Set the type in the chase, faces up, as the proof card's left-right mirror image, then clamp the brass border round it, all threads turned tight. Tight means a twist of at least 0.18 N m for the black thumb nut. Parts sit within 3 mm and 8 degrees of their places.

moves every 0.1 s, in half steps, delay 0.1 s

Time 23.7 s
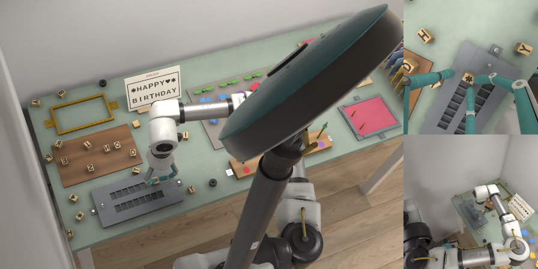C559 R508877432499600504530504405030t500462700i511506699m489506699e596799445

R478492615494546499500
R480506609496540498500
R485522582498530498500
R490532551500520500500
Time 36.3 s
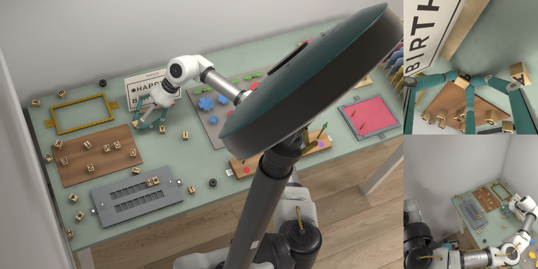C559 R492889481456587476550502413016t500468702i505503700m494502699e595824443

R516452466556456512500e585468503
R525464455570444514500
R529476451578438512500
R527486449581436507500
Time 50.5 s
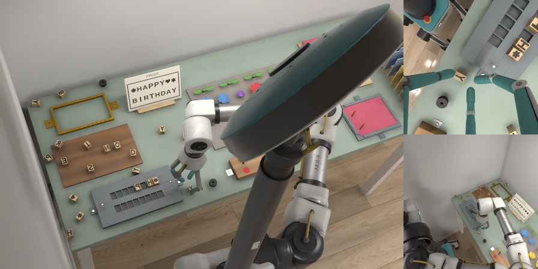C559 R535879427499600500456500590030t500462699i512506699m489507699e623798441

hold
hold
hold
R498512500500498498500
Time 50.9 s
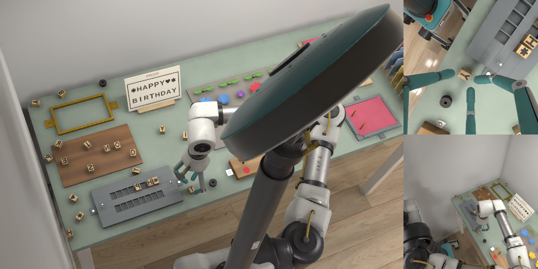C559 R536880426499600500456500590030t500462699i512506699m489507699e623799441

R498524502
R498532500
R500532500
R500526498
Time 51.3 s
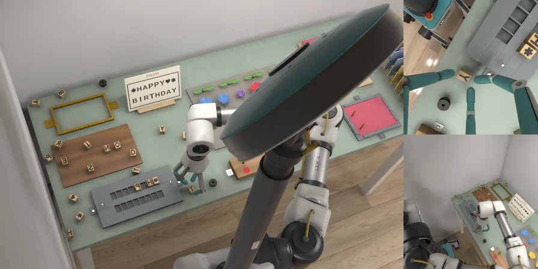C559 R536885427500600499455501590030t500462699i512506699m489507699e622801442

R500520498
hold
hold
R498500496
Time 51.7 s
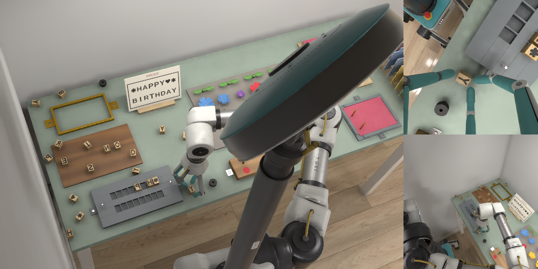C559 R536888427500600500456500590030t500462699i512506699m489507699e623803442

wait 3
Rt500504501i498499501m502499501
Rt500502501
Rt500503500i497499500m503498500
Rt500504500i496498499m504498499
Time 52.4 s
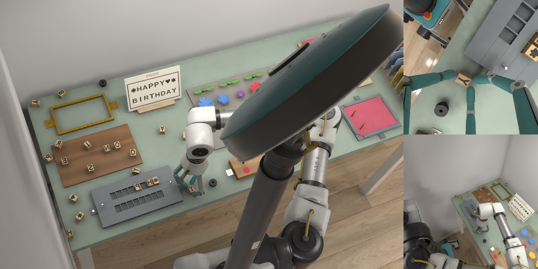C559 R536888427500600500456500590026t500464700i510506700m490506700e622803442

Ri496498499m504498499
Rt500503501
Rt500504500m501499500
Rt500505500
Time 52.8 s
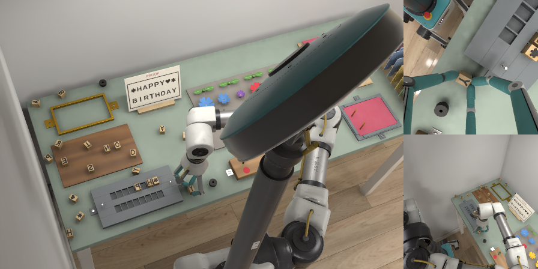C559 R536888427500600500455500590018t500468701i506504699m494504699e622803442

Rt500506499i499499500m501499500
Ri498497500m502498500
Rm502497500
Ri499496500m501496500
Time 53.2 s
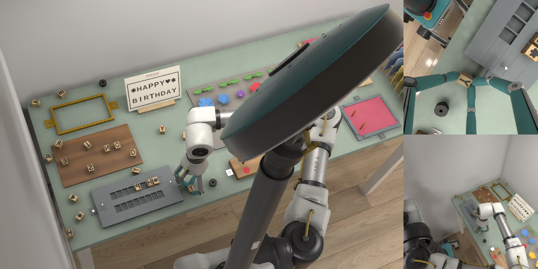C559 R536888427500600500455500590016t500471701i506504700m494504700e622803442

Ri499495499m502495499
Ri498494498m502495498
R498484498
R494460497e496476498
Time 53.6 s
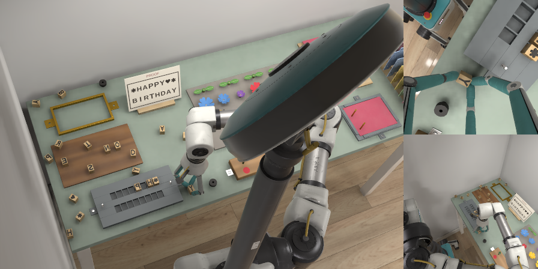C559 R536888427500600500456501590016t500469701i506503700m494503700e622803442

R471440495
R437434491500502498500
R400446487
R378464485500504498500
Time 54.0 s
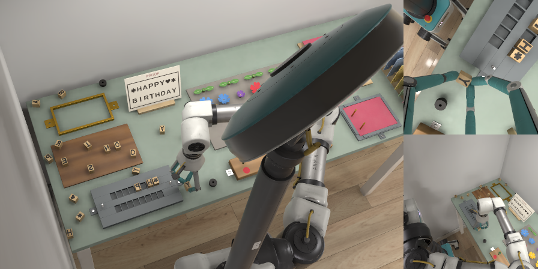C559 R528878426501600499456501590016t500469701i506503700m494503700e614797443

R367480484500504500500
R365488483500506500500e370496504
R363496483e371500498
R363498483498504500500e370502490
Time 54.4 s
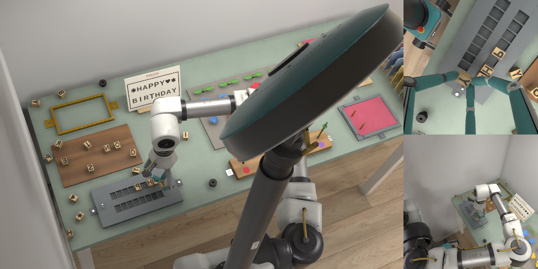C559 R507876424502600499459502591016t500469701i506503700m494503700e591796445

R369502484498504500500
R380504485
R406512486
R439522491
